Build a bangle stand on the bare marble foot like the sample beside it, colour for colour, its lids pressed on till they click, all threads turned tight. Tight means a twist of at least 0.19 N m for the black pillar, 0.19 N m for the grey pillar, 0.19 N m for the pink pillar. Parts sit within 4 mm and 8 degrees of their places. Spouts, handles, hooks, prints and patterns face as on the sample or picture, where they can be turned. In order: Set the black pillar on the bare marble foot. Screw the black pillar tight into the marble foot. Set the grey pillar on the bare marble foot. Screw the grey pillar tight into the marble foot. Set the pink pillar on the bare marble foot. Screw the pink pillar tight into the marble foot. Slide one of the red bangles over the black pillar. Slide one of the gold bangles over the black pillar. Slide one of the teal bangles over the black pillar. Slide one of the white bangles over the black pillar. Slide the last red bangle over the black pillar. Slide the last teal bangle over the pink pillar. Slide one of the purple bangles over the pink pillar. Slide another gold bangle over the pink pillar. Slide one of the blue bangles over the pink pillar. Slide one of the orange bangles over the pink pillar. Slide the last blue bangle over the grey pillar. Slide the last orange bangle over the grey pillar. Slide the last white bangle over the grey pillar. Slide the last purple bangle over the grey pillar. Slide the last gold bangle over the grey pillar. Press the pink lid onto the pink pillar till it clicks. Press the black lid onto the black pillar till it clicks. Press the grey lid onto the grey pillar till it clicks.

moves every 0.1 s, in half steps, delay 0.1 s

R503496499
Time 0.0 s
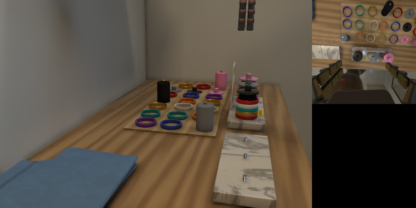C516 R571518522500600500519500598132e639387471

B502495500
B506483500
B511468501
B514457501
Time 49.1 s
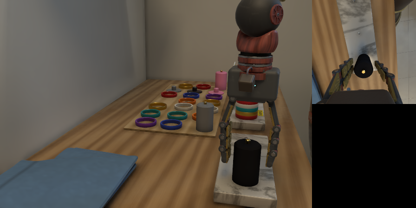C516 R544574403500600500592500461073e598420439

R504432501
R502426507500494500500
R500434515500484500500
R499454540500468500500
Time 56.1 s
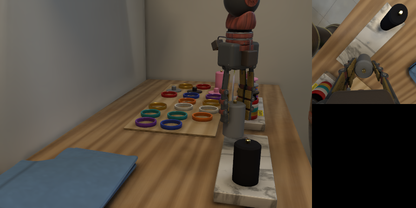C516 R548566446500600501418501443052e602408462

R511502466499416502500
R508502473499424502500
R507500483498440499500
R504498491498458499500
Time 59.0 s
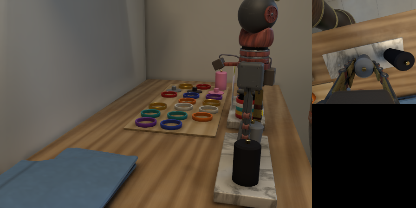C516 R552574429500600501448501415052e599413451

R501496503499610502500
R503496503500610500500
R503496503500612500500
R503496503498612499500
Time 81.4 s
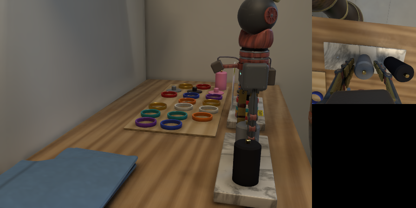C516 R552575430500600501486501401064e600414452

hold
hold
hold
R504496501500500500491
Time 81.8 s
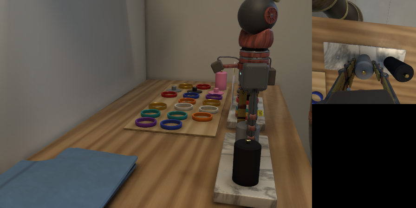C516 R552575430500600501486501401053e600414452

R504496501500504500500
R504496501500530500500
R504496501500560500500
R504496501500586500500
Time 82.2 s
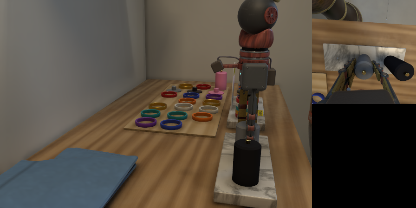C516 R552575429500600501477501403053e600414452

R504496501500604500500
R503496503500610500500
R503496503500612500500
R505496504499612502500
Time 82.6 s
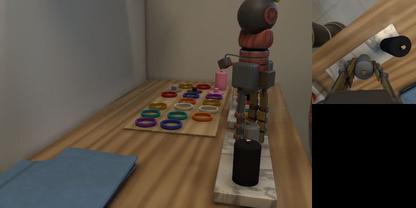C516 R552575429500600501419501442052e600414452

R505496504499612502500
R505498504498612499500
R505498504497612501500
R507498505500612500500
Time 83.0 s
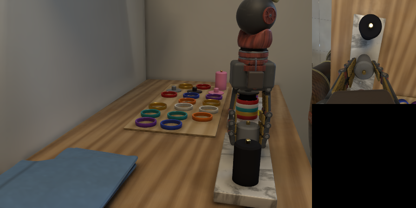C516 R552575429501600500402501521052e600414452

R507498503501612498500
R507498503501612498500
R507496503501612498500
R507496503501612498500
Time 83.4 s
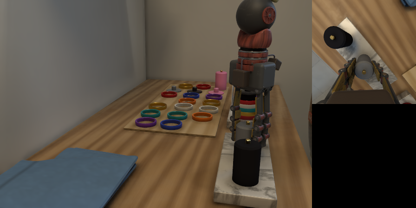C516 R551575429500600500449500586052e600414452

R507496503499612497500
R508498501498612499500
R508498501498612499500
R508498501498612499500
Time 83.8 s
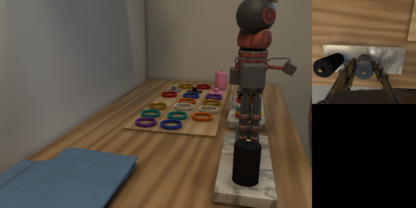C516 R551575430500600500529500596052e600414452

R508498501498612499500
R506498500498612499500
R507498498496612499500
R507498498497612501500
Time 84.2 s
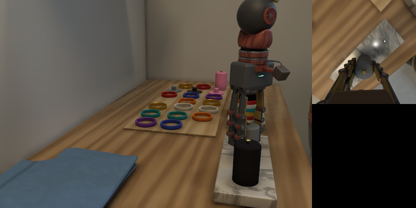C516 R552575430500600501590500543052e600414452

R507498498497610501500
R505498498497596501500
R504496500497576501500
R504496500500544500500
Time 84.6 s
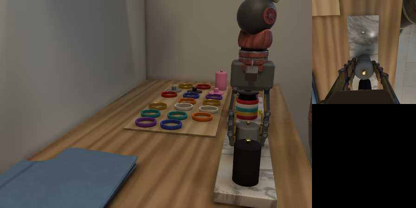C516 R552575430500600500594500466052e600414452

R504496500500516500500
hold
hold
R504496500499500502514
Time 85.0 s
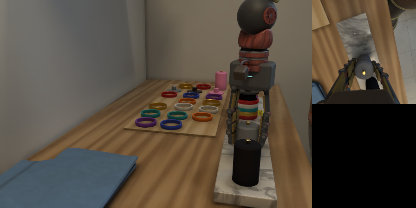C516 R552575430500600500585500448052e600414452

hold
Re481500493
R504496500500498500500
hold
hold
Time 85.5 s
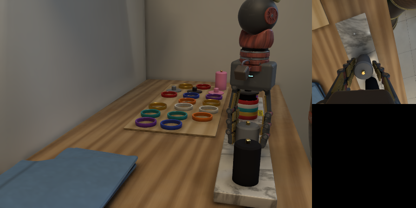C516 R552575430500600500586500448061e599414452

hold
hold
R502498501500484500500
R502498501500456500500
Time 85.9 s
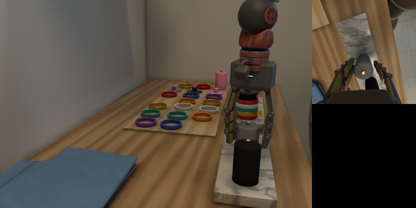C516 R552575430500600500586500449066e599414452

R502496501500428500500
R502496501500406500500
R502496501500396500500
R504496501500392500500
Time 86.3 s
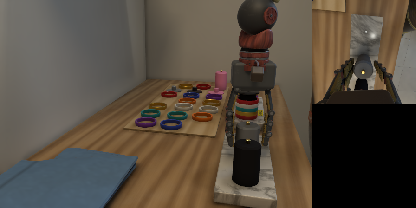C516 R552575429500600500600500495066e599414452

R503496503500392500500
R503496503500392500500
R502498501500390500500
R502498501500390500500
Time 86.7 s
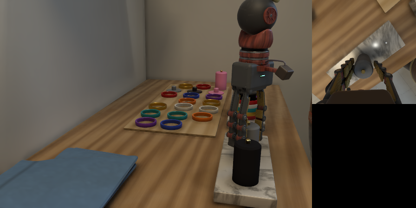C516 R552575430500600500573500568066e599414452

R502496501500392500500
R501496503500392500500
R503496503500392500500
R504498501500392500500
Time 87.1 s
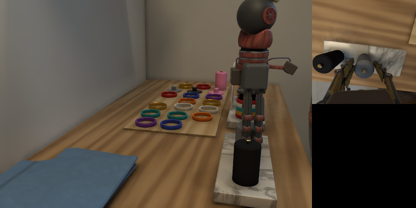C516 R552575429501600500501500600066e599414452

R502496501500390500500
R502496501500390500500
R501496503500392500500
R503498503499392502500
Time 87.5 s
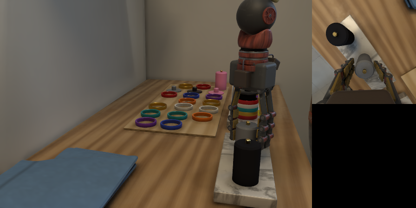C516 R552575429501600500428500569066e599414452

R504498501499392502500
R504496501500392500500
R502496501500392500500
R502496501500392500500
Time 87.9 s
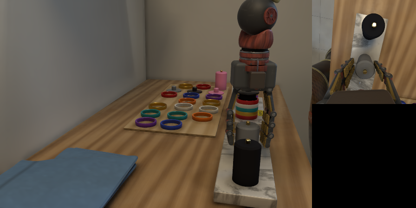C516 R552575430500600500400500496066e599414452

R502498501500390500500
R502496501499390502500
R501496503499400502500
R503496503502416501500
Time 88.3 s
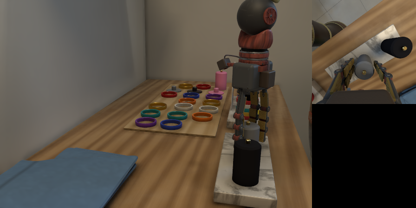C516 R552575429500600500434500425066e599414452

R504496501500442500500
R502496501500472500500
hold
hold
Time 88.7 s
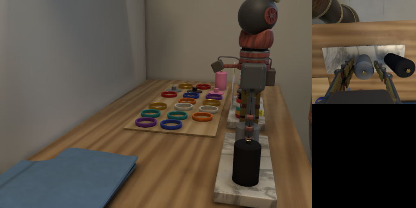C516 R552575430500600501474501404066e599414452

hold
R504498501500502500480
hold
hold
hold
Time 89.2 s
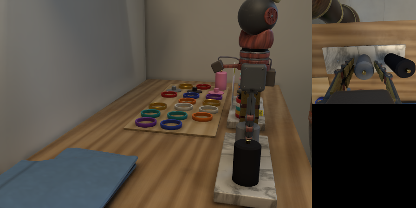C516 R552575430500600501473501404066e599414451

hold
hold
hold
R501496503499500502492
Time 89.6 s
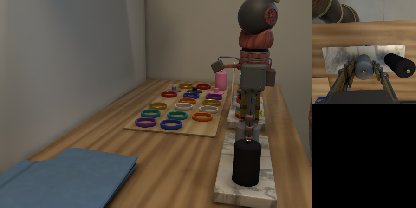C516 R552575429500600501473501404053e599414451

R501496503499516502500
R501496503500542500500
R501496503500572500500
R503496503500594500500
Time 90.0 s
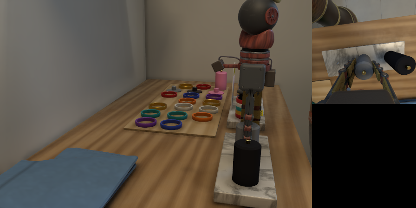C516 R552575429500600501460501409052e599414451

R503496503500606500500
R503496503500610500500
R505496504500610500500
R505496504499610502500
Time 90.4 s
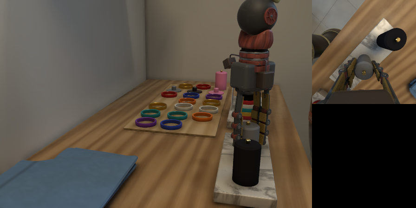C516 R552575429500600501408501460052e599414451

R505496504499610502500
R507496505500610500500
R507496505500610500500
R507496505500610500500
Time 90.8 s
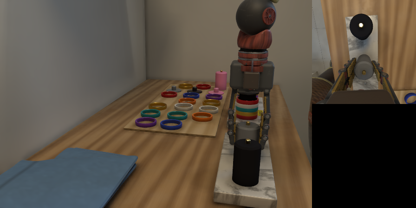C516 R551575429501600500408500538052e599414452

R507496505500610500500
R509496504500610500500
R509496504500610500500
R509496504499610497500
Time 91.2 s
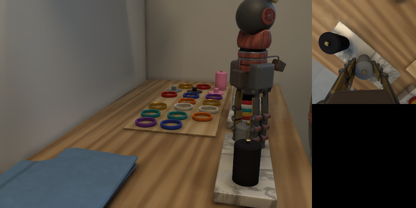C516 R551575429500600500464500593052e599414452

R510496502499610497500
R508496501499610497500
R508496501498610499500
R509496499498612499500
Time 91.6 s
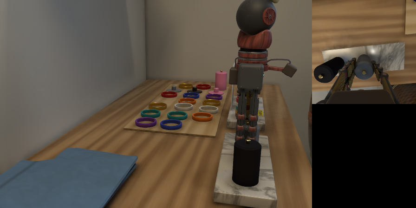C516 R551575430500600500551500586052e599414452

R509496499498610499500
R507496498496610499500
R507496498496610499500
R507496498497610501500
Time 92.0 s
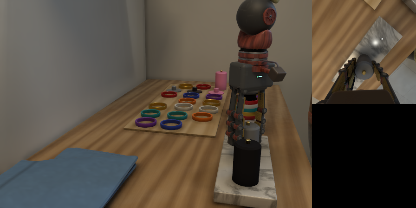C516 R552575430500600500598500521052e599414452

R505496498499602502500
R505496498499586502500
R505496498497560501500
R505496498497528501500
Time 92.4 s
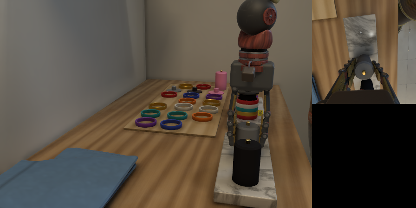C516 R552575430500600500592500460052e599414452

R503496497500508500500
R503496497500502500500
hold
R503496497497500501514
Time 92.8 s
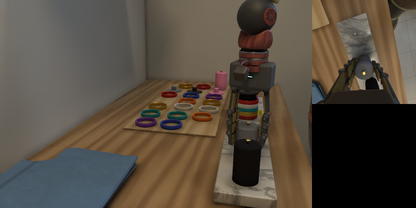C516 R552575430500600500586500449052e599414452

hold
hold
hold
hold
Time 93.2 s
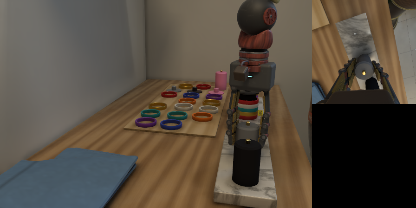C516 R552575430500600500586500448053e599414452

R503496503500500500500
hold
hold
R502496501500486500500
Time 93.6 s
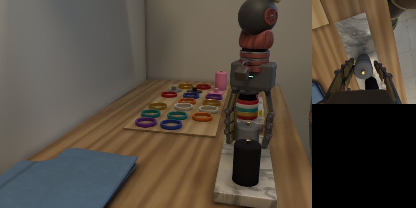C516 R552575430500600500586500448066e599414452

R503496499500460500500
R502498501500434500500
R504498501500416500500
R503496503500406500500
